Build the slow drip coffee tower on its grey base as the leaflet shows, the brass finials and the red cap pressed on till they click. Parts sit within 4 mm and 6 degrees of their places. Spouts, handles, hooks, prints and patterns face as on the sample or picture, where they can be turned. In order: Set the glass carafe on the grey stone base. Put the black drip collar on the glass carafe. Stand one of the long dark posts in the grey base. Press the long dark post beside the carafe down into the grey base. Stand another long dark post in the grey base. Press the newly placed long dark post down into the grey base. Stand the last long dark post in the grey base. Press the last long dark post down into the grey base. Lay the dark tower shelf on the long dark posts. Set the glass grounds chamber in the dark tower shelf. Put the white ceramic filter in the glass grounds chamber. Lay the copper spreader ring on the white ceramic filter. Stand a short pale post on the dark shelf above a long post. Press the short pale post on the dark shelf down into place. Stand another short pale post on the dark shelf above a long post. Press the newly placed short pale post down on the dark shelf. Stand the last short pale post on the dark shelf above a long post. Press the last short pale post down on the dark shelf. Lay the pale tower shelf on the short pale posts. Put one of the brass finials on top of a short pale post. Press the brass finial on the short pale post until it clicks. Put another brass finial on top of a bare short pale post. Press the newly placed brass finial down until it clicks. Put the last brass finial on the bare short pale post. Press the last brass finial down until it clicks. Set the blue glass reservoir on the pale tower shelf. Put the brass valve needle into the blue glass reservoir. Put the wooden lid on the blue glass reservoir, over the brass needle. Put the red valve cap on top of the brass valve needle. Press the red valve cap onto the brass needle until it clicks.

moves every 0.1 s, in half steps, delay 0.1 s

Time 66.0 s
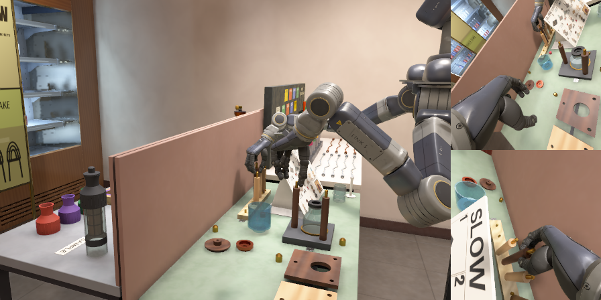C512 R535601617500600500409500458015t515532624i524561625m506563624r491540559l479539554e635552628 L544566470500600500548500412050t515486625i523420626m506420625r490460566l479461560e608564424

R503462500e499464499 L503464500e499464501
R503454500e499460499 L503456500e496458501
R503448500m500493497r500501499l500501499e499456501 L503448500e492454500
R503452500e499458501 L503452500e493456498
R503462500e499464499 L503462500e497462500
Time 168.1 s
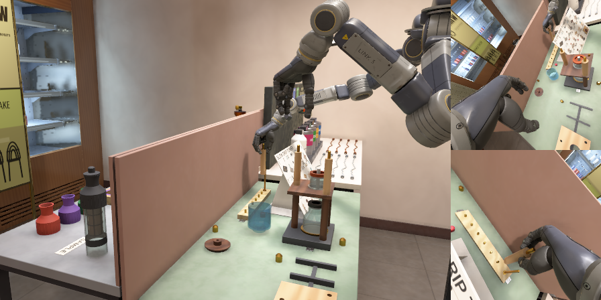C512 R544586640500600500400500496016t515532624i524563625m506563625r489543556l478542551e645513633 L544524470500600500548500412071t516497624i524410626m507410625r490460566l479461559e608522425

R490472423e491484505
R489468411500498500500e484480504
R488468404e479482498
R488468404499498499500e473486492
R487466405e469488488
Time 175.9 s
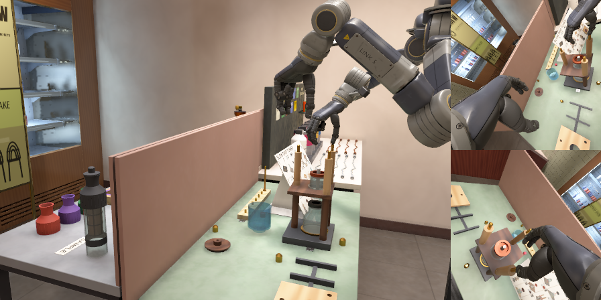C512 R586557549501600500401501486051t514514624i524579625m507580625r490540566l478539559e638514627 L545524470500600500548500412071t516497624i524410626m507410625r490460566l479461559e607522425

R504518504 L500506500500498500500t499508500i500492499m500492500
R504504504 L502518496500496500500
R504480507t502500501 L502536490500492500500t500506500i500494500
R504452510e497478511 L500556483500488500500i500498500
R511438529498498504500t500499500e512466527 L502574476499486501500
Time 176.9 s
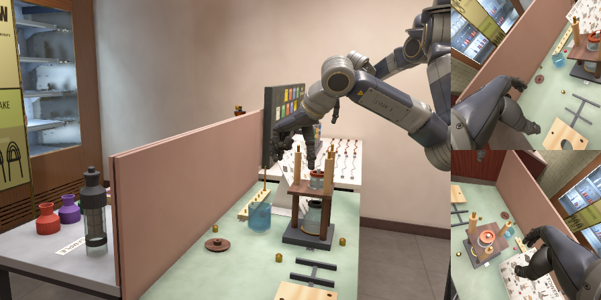C512 R592539573500600500402500480051t516513625i524579625m507580625r490540566l478539559e660503643 L543558460500600500567500426087t515504624i524402625m507402625r490460566l479461559e627540437

R526470600500492500500e620466524 L496596470499480501500
R526468600500492500500e613470511 L498596469500480500500e524530554
R526468600500492500500e603474501 L498594469500482500500e513530563
R527470598500492500500e589480492 L496594470499482501500e509524555
R526470597500492500500e574486488 L496594470499482501500
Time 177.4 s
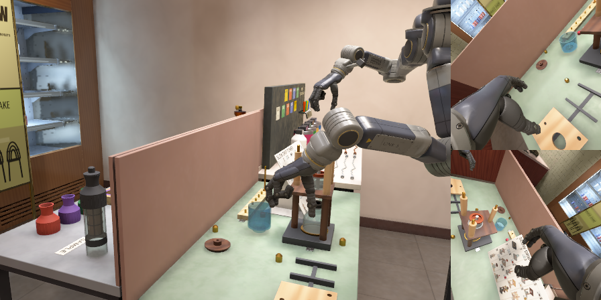C512 R599531601500600500404500473051t516513625i524579625m507580625r490540566l478539559e691495646 L541585451500600501580500440087t515504624i524402625m507402625r490460566l479461559e633548452

R526472594500492500500e558490486 L498594469499480501500
R524474583501494499500 L498594469499480501500
R520478567501494499500 L496594470500482500500
R514484550 L496592470500482500500
R509490533500498500500 L496588470499482501500
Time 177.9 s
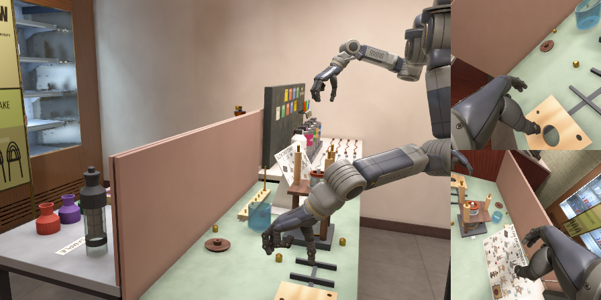C512 R604524623500600500405500468051t516513625i524579625m507580625r490540566l478539559e702494643 L540612443501600501589500455087t515504624i524402625m507402625r490460566l479461559e633549455

R507494519 L498576474499484501500
R504496507 L499562482499488501500
L500548489499492501500
L500532494
L501516499
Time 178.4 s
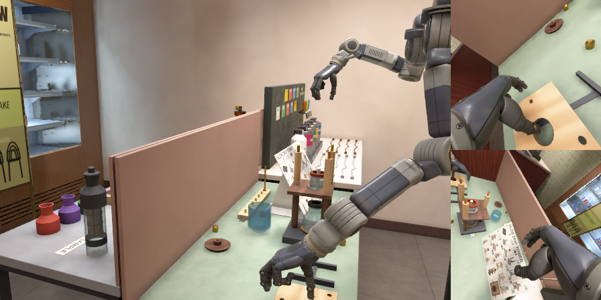C512 R605523625500600500405500467051t516513625i524579625m507580625r490540566l478539559e703494642 L540629439500600500593500464087t515504624i524402625m507402625r490460566l479461559e629548453

L501506499
hold
hold
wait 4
L500512500t500495500i500506500m500506500
L500526500
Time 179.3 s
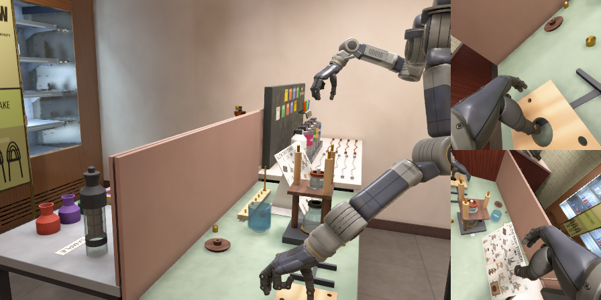C512 R605523625500600500405500467051t516513625i524579625m507580625r490540566l478539559e702494643 L540630439500600500593500464087t515504624i524402625m507402625r490460566l479461559e628547453

L499526499i500505500
L500520500t500496500i500504500m500504500
L501512499t500496500r500500499
Lt500486501i499508501m500507500r500500497l500500498
Lt500497500i500502500m500502500r500500499l500501500
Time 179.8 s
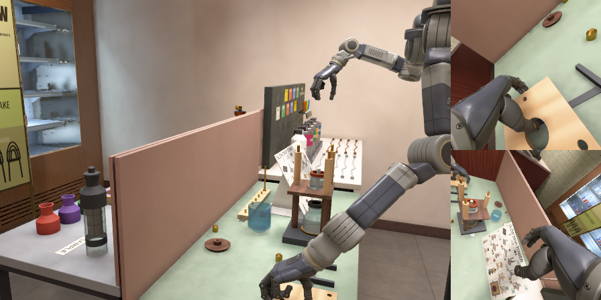C512 R605523625500600500405500467051t516513625i524579625m507580625r490540566l478539559e703494643 L539635439500600500593500464068t515495625i524411625m507411625r490460565l479461559e625547452

Lt500502500i500499500m500499500r500500501l500500501
hold
Lt500499499i500504500m500505500
Lt500495499i500505500m500505500
Lt500496500m500505500
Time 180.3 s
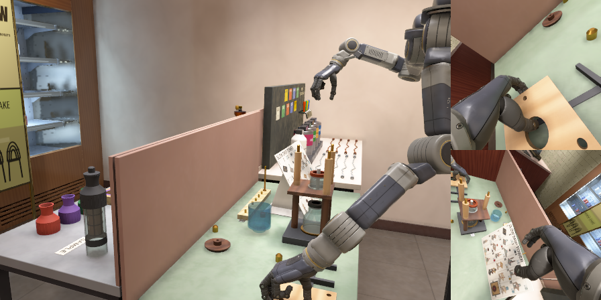C512 R605523625500600500405500467051t516513625i524579625m507580625r490540566l478539559e703494643 L539635439500600500593500464065t515494624i524413626m507414625r490460566l479461560e625547452

Lt500495500i500505500m500499500
Lt500488500i500505500m500505500r500500499l500500499
Lt501475497i499511499m499512498r500500497l500500497
L503498500t502465493i499516498m499517496l501500497
L503488500i499517498r500500497
L501476499i499518498m500517497r500500497l501499498
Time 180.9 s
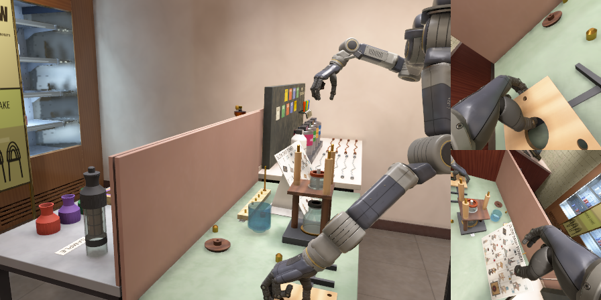C512 R605523625500600500405500467051t516513625i524579625m507580625r490540566l478539559e703494643 L539634439500600500593500464057t515489624i524417625m506416625r490460563l479461557e626547452

L500462500t502470494i499516498m500515497l501500498
L501452507t502474496i499514499m500513498r500500497l500500498e523504503
L502442520t501478497i499511499m499511498r500500497l500500498
L504436533t501482498i499509500m499510499l500500498
L503436547t501485499i499508500m500508499r500499497l500499498
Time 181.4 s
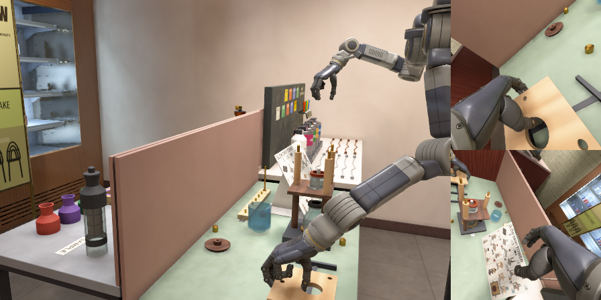C512 R605523625500600500405500467051t516513625i524579625m507580625r490540566l478539559e703494642 L540621443499600500593500464058t515490625i524416625m506416625r490460559l479460554e633549456

L504438560t501487499i499507500m500507499l500499498
L504440565t501483498i499509499m500508498
L504440565t501477497i499512499m500511498r500499499l500499499
L503438564t502474496i499513499m500512498l500499499
L504438562t502473496r499499499
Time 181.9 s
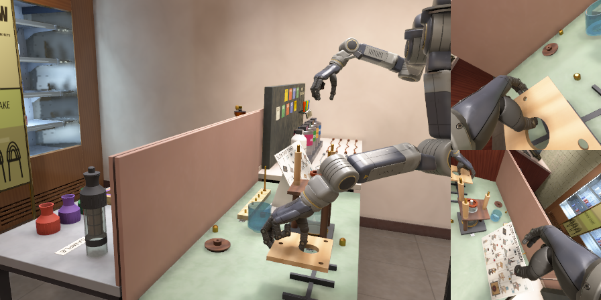C512 R605523625500600500405500467051t516513625i524579625m507580625r490540566l478539559e703494643 L540604461499600499593500464058t515490625i523417625m507417625r490459557l478458551e638551468

L506440564t501474496r499499499
L504440565t501475496
L504440562
L504440562
L504440565t501477497i500512499m500511498r500499500
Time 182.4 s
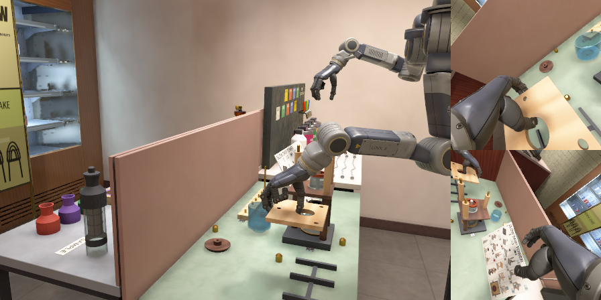C512 R605523625500600500405500467051t516513625i524579625m507580625r490540566l478539559e703494642 L541588479500600500593500464058t515490624i523417626m507417625r490458556l478458551e640552473

L504440562t501478497i500511499
L504440562t501479497e478498466
L504440562m499510498
L506440561501500499500i499510499
L504440562
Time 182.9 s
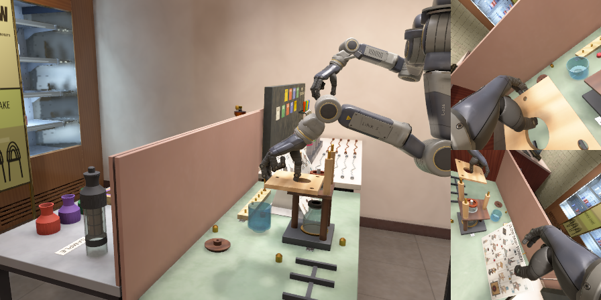C512 R605523625500600500405500467051t516513625i524579625m507580625r490540566l478539559e703494642 L542571497500600500593500464058t515490624i524417625m506417625r490457556l478458551e633551465

L504440562
L504440562
L506440564
L511442564
L523450567
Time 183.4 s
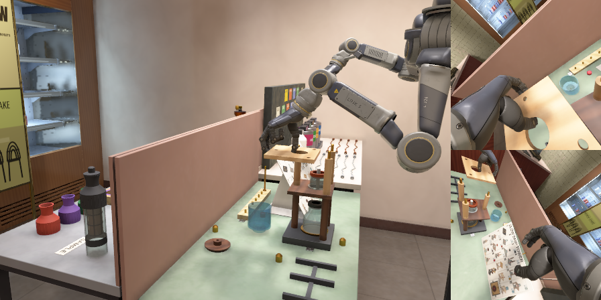C512 R605523625500600500405500467051t516513625i524579625m507580625r490540566l478539559e703494642 L543555515500600500593500464058t515490624i524417625m506417625r490457556l478458551e613546458

L532458569e440478513
L542468567e451482519
L552478563e465490528
L559490559e477496531
L560496554
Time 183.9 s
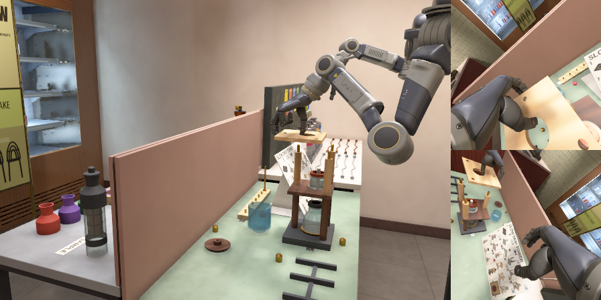C512 R605523625500600500405500467051t516513625i524579625m507580625r490540566l478539559e703494642 L556548534500600500593500464058t515490624i524417625m506417625r490457556l478458551e602542464

L554500548
L546504539
L533514526
L522522515
L511522506
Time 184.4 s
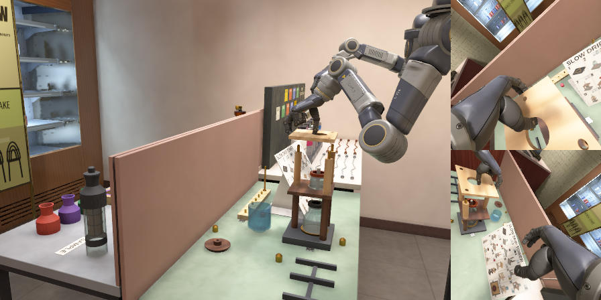C512 R605523625500600500405500467051t516513625i524579625m507580625r490540566l478539559e703494642 L567551544500600500593500464058t515490624i524417625m506417625r490457556l478458551e603543470

L506516500
L503508497
hold
L500498497
hold
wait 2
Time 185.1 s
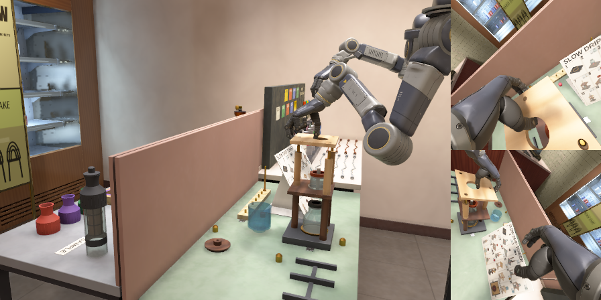C512 R605523625500600500405500467051t516513625i524579625m507580625r490540566l478539559e703494642 L567553545500600500593500464058t515490624i524417625m506417625r490457556l478458551e605544470

hold
hold
L502498496
L500498494
L500498494
hold
L502498496
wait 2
L502504496499500499500
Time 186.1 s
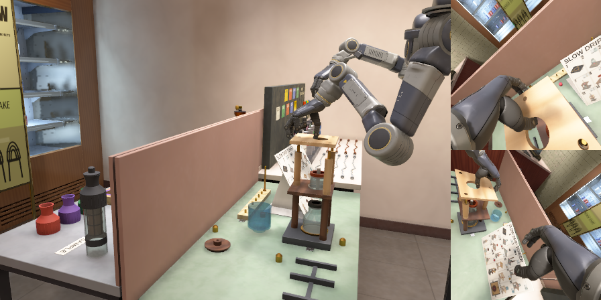C512 R605523625500600500405500467051t516513625i524579625m507580625r490540566l478539559e703494642 L567553544500600500593500464058t515490624i524417625m506417625r490457556l478458551e605544470

L502510496
L502512496500500497500
L502512496500500497500
L501512499
L501510499e500500494
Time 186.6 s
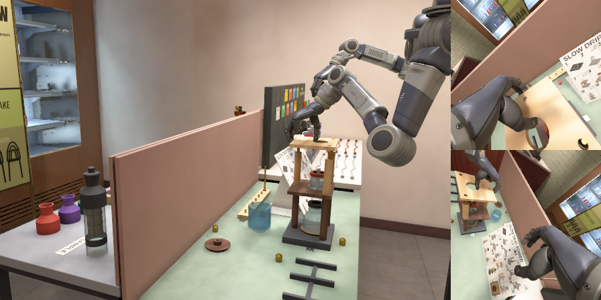C512 R605523625500600500405500467051t516513625i524579625m507580625r490540566l478539559e703494642 L567557544502600499593498464058t515490624i524417625m506417625r490457556l478458551e607545469

L502512496
L502514496
L504518499
L503518497
L501516499
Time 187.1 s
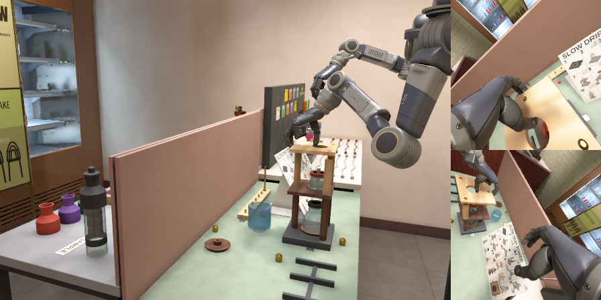C512 R605523625500600500405500467051t516513625i524579625m507580625r490540566l478539559e703494642 L567562544501600499593498464058t515490624i524417625m506417625r490457556l478458551e611547468

L501512499
hold
L502500496
hold
hold
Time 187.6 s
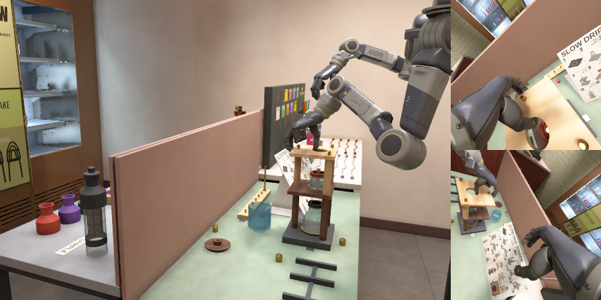C512 R605523625500600500405500467051t516513625i524579625m507580625r490540566l478539559e703494642 L567564545501600499593499464058t515490624i524417625m506417625r490457556l478458551e612547468

Lt500489500i499505500m500505500
L502496496t500501500i500501500m500501500
L502490496t500502500i500499500m500499500
L501480499t500502500i500497500m500497500
L501470499t500503500i500496500m500496500
L503468497t500507500i500492500m500492500r500501502l500501501
L502474496r500502504l500500503
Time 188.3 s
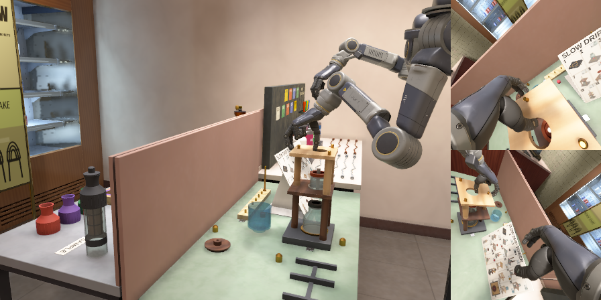C512 R605523625500600500405500467051t516513625i524579625m507580625r490540566l478539559e703494642 L567558544501600499593498464069t515495625i524411625m506411625r490457557l478458551e608545469

L500484497r500501503l500501504
L500492497r500501506l501503504
Ll501502505
Lr500501505
Lr500500502
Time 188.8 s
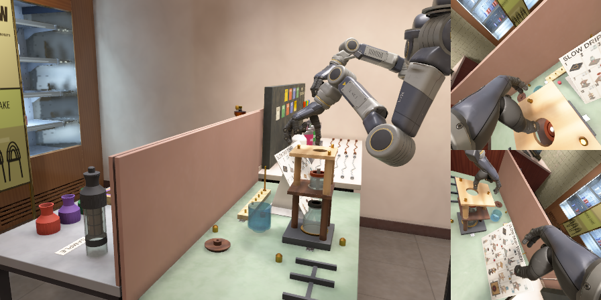C512 R605523625500600500405500467051t516513625i524579625m507580625r490540566l478539559e703494642 L567556544502600499593498464077t515500625i524407625m506407625r490460563l479461557e606545469

Lr500500502l500500502e490496496
Le471484487
L500498497e454472478
Le445462475
Le443456475
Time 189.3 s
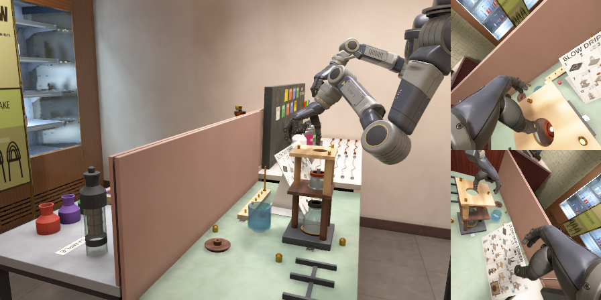C512 R605523625500600500405500467051t516513625i524579625m507580625r490540566l478539559e703494643 L567556545502600499593498464077t515500624i524407625m506407625r490460566l478461560e597539465

Le443452475
Le443446477
Le444442482
Le445438486
Le449434490
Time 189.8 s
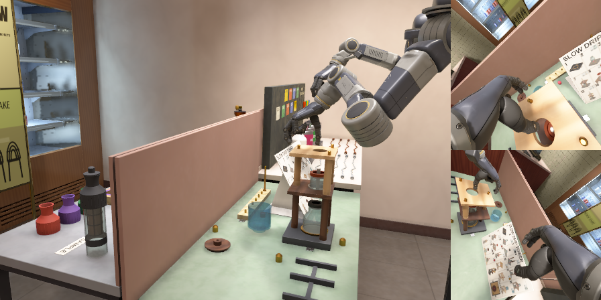C512 R605523625500600500405500467051t516513625i524579625m507580625r490540566l478539559e703494642 L567556544501600499593498464077t515500624i524407625m506407625r490460566l478461560e582524459

Le462446495
hold
hold
L502498496i500501500m500501500
L495496483500502500500t500491500i500509500m500509500
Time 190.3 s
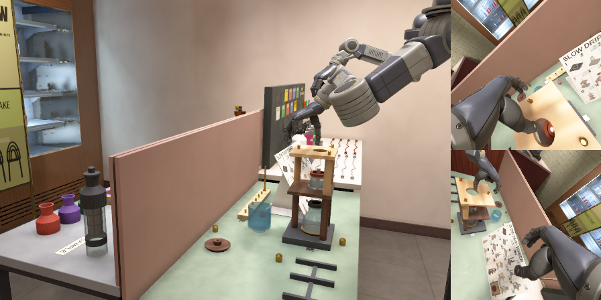C512 R605523625500600500405500467051t516513625i524579625m507580625r490540566l478539559e703494642 L567556544502600499593498464077t515500624i524407625m506407625r490460566l478461560e577517458

L487490469500504500500t500488500i500512500m500512500
L476486446500506500500t500489500i500512500m500512500e513482438
L466488427501508501500t500490500i500505500m500505500e525476416
L461502416501512501500t500497500i500505500m500505500e543478401
L460522411500514500500t500497500e557480401
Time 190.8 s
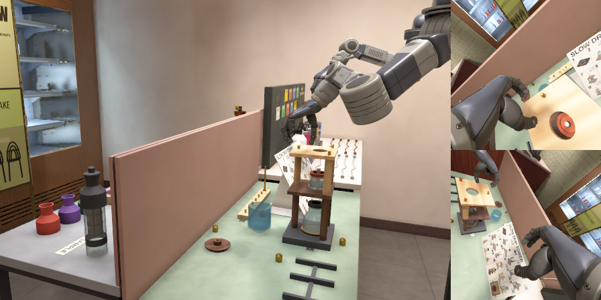C512 R605523625500600500405500467051t516513625i524579625m507580625r490540566l478539559e703494642 L560554531501600499591499459051t515486625i524420625m506420625r490460566l478461560e583513439

L464548421500514500500t500501500i500501500m500501500
L470572437500514500500t500492499i500504499m500504499r500500499l501500499
L477588453501512501500t500498500i500501500m500501500r500501500l501500500
L482596464501512501500t500493499i500504499m500504499r500500499l501500499e536512480
L485600467500512500500t500502500i500499500m500499500r500500501l500500501e523510489
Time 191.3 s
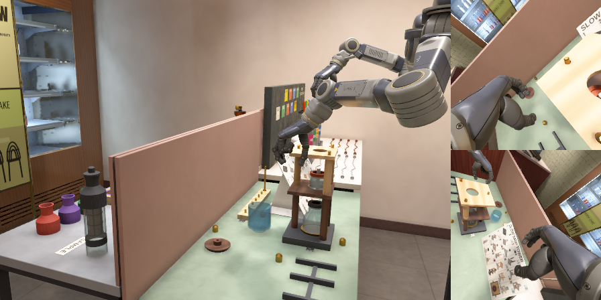C512 R605523625500600500405500467051t516513625i524579625m507580625r490540566l478539559e703494642 L551575513501600500584499446042t515482624i524425625m506424625r490460566l479461559e598513424

L487600469500510500500e517514498
L487598469501510501500e511516503
L487598469501512501500e504514507
L487598469501512501500e494512514
L487596469501510501500l500500499e485512519
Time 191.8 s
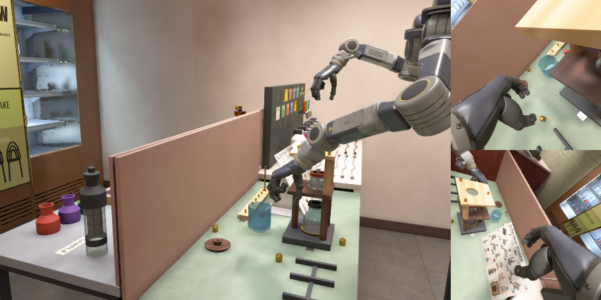C512 R605523625500600500405500467051t516513625i524579625m507580625r490540566l478539559e703494642 L547601505501600500578499438044t515483624i524424625m506424625r490460566l479461560e600517425

L488594470501510501500e477512528
L488590473501510501500
L489576477500508500500
L493560484500506500500
L496542490
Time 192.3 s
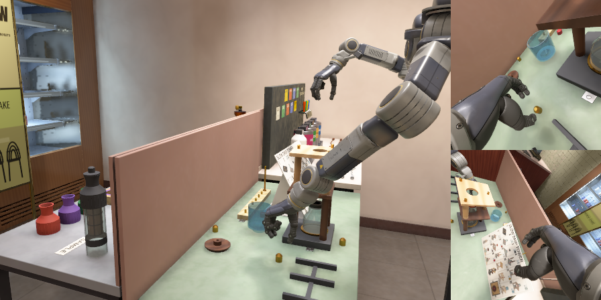C512 R605523625500600500405500467051t516513625i524579625m507580625r490540566l478539559e703494642 L544625498501600500572500431044t515483624i524424625m506424625r490460566l478461559e592519434

L500526494
L503512497
L503502500
hold
hold
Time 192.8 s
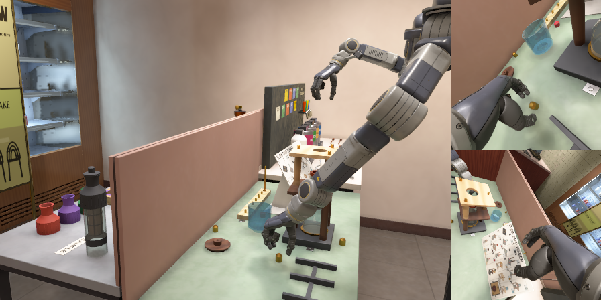C512 R605523625500600500405500467051t516513625i524579625m507580625r490540566l478539559e703494642 L543630497500600500572500431044t515483624i524424625m506424625r490460566l478461559e592521437

hold
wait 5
L501500501
hold
hold
L501498499
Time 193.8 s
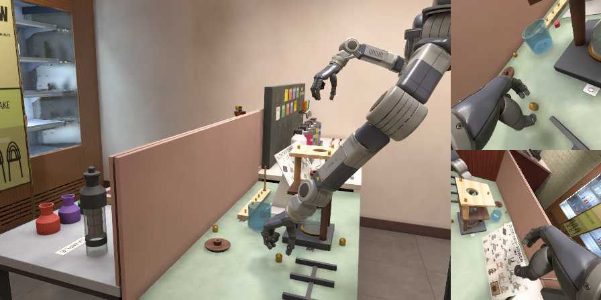C512 R605523625500600500405500467051t516513625i524579625m507580625r490540566l478539559e703494642 L543630497500600500572500431044t515483624i524424625m506424625r490460566l478461559e592521437

L501500499t500496500i500503500m500503500
L500508500t500495500i500504500m500504500
L501518501m500504500
L501526501t500496500i500504500m500504500
L503530500t500496500i500503500m500504500
L503524500i500504500m500504500
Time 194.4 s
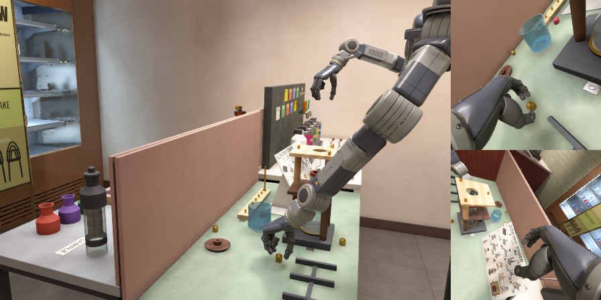C512 R605523625500600500405500467051t516513625i524579625m507580625r490540566l478539559e703494642 L543636498500600500572500431032t515477624i524429625m506429625r490460566l478461559e591524441

L501516499t500497499i500501500m500501500r500500499
Lt501486497i499506499m500506498r500500497l501500498
L501500499t500497500i500501500m500501500r500500499l501500500
Lt500490498i500505499m500505499r500500498l500500499
Lt499507502i501498501m500498502r500500502l500500501
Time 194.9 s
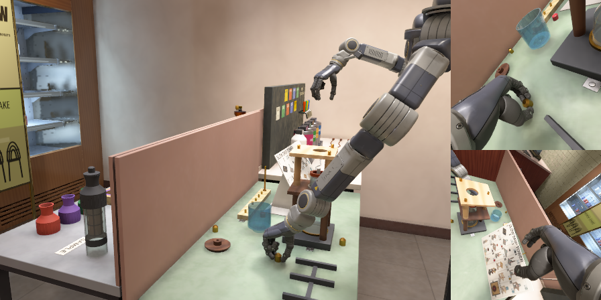C512 R605523625500600500405500467051t516513625i524579625m507580625r490540566l478539559e703494642 L543638497500600500572500431017t516467623i523435624m506435624r490460565l479461558e591525443

Lt499501501i500501501m500502501l500500501
Lt499501502i500502501m500503501
Lt500497500i500504500m500505500
Lt500499500m500502500
Lt501494498i500503499m500503499r500500499
Lt501489497i499505499m500505498r500500497l501500497
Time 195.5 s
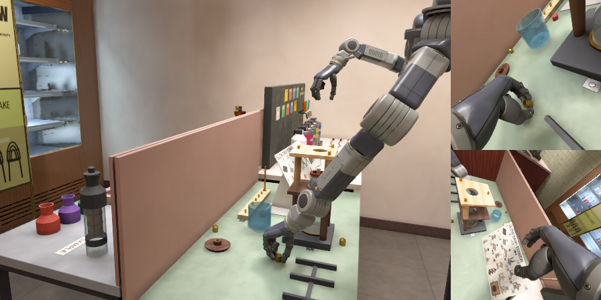C512 R605523625500600500405500467051t516513625i524579625m507580625r490540566l478539559e703494642 L543638498500600500572500431017t515469624i524437625m506437625r490460566l479461559e591525443

L501498499t501492498i499503499m500504498
L501486499i499503499r500500497
L501472499t500492498i500504499m500504498r500500497l501500497
L501458499r500500497
L504446502t500491498r500500497
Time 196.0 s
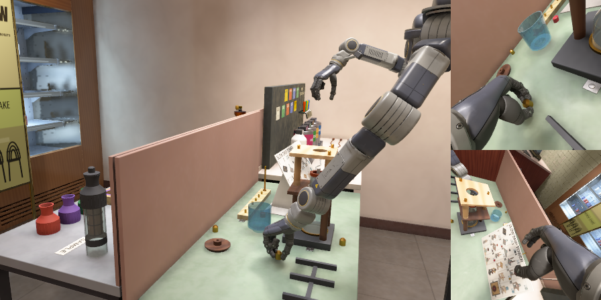C512 R605523625500600500405500467051t516513625i524579625m507580625r490540566l478539559e703494642 L543633498500600500572500431013t515467624i524438625m506438625r490460561l479461555e592522438

L507428504i499504499m499505499r500500497l500500498
L511412509500502500500t501489497i499505498m499506498l500500498
L515402513t501488496i499506498m500507497r500499497l500499498
L517396517500502500500
L518396519500504500500l500499499
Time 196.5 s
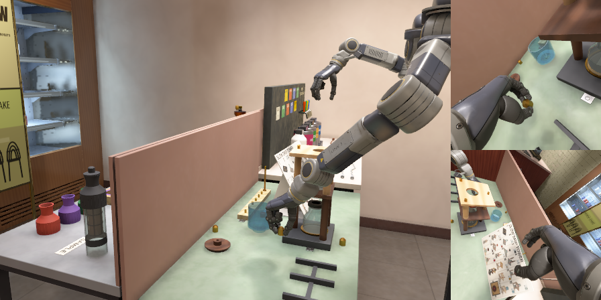C512 R605523625500600500405500467051t516513625i524579625m507580625r490540566l478539559e703494642 L545611500500600500572500430012t515466624i524439625m506438625r490460558l479460552e595512426

L519396517r499499499l500499499
L518396516e486436477
L517396517501502499500e483432483
L518396519501504499500t502487496i499506498r500498499l500499499e483430488
L519396517e483428494
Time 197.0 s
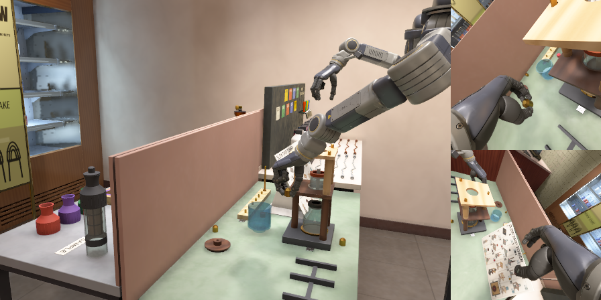C512 R605523625500600500405500467051t516513625i524579625m507580625r490540566l478539559e703494642 L550579505500600500570500428012t515466624i524439625m507438625r490458557l478459551e593495419

L521398519500502500500
L525400523500502500500
L533408535500504500500
L544418546e474460519
L557438559499502499500
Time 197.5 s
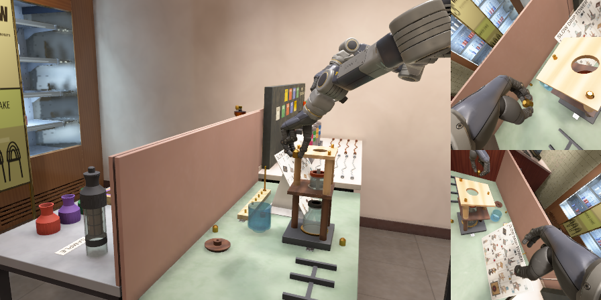C512 R605523625500600500405500467051t516513625i524579625m507580625r490540566l478539559e703494643 L558552514500600500568501427012t515466624i524439625m507438625r490457556l478458550e588479420

L565456568500504500500
L570476574
L573492577501502499500e439536581
L573498577e438534600
L572498575500502500500e444536609
